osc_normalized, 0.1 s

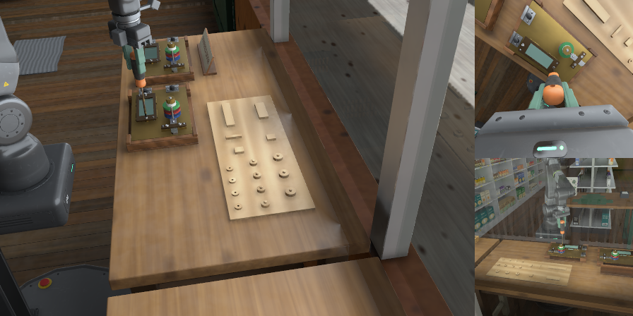R 381 163 198, 0 0 -100, 67 -75 0, 31. Base. Camera 479 -1080 815, 10 79 -61, 99 -16 -4

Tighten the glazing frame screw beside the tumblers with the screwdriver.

[-0.003, 0.006, 0.000, -0.011, 0.003, -0.337, 1.00, 0.000, 0.000, 0.000]
